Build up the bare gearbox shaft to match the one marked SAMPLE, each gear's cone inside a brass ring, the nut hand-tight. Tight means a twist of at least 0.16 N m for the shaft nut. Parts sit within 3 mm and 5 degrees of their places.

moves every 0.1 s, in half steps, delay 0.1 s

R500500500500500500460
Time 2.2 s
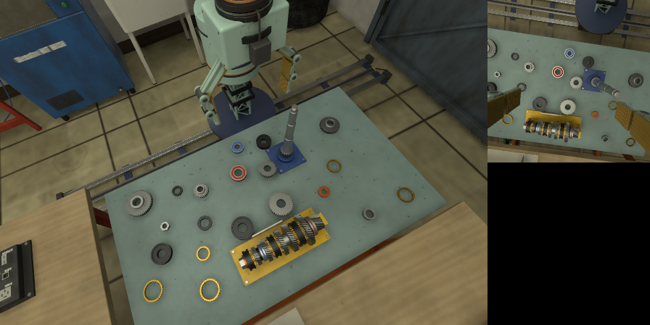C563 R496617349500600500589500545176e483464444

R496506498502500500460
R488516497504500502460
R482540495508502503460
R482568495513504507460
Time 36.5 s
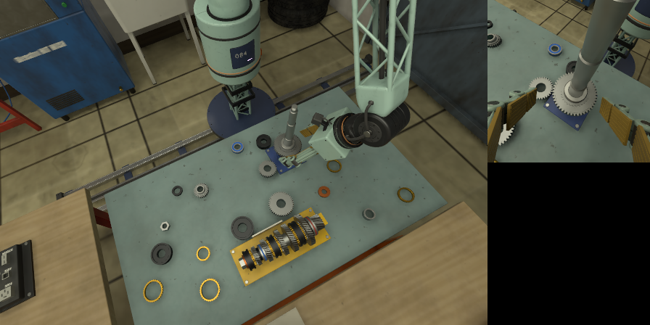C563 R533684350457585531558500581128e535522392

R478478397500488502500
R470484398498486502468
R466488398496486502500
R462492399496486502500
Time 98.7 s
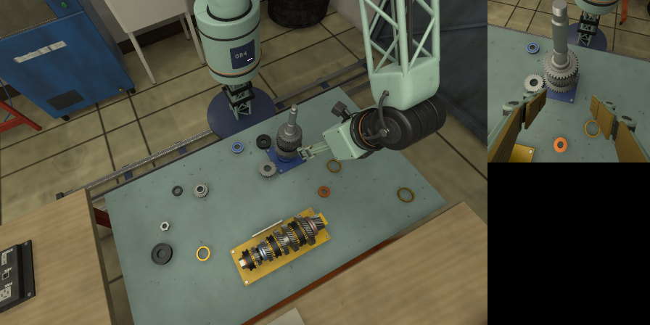C563 R554672346477591536585500553077e533517395

R598532466485502489500
R598532468483504489500
R598534470483504489500
R596534471483504489500
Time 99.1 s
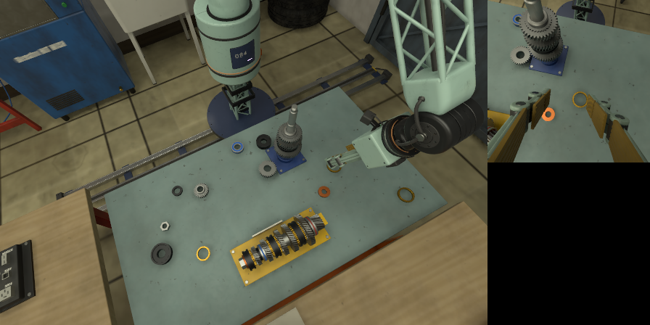C563 R572678340482594528586501551077e543524395

R596534469483504487500
R598534468483504487500
R598534468483502487500
R598534468483502489500
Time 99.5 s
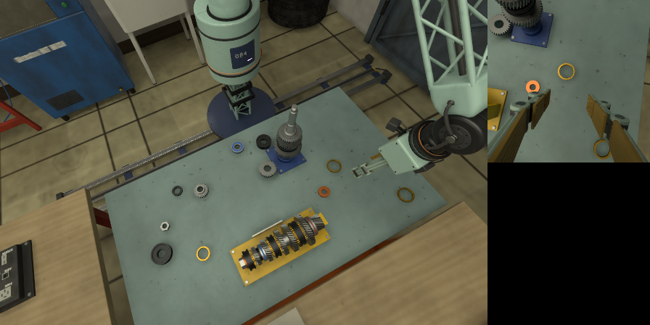C563 R596686333489598518587501549077e553532396

R596534469483502489500
R598534466483504489500
R598532468483504489500
R596534469483502489500
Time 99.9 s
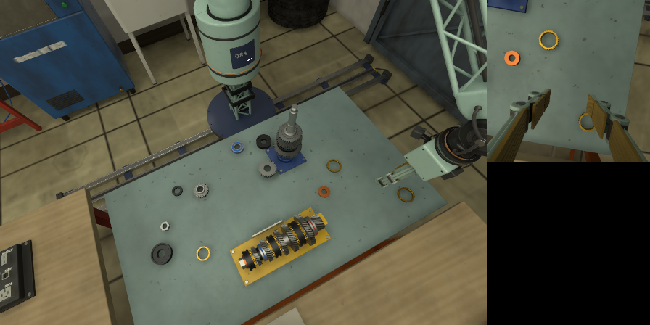C563 R617693326494599509588501547077e563542396

R588538471485502489500
R569538479487502491500
R543536487
R521526492494500494500
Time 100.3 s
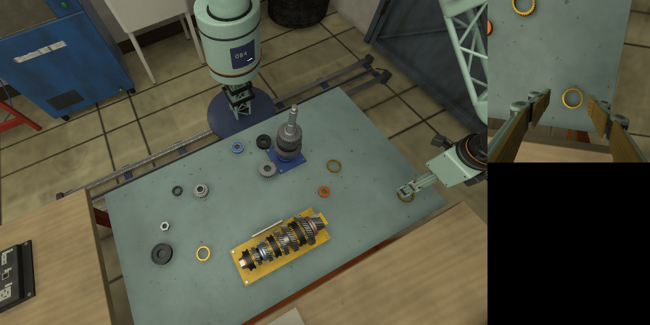C563 R632700322498600502589501546077e570552397

hold
hold
R500500500
hold
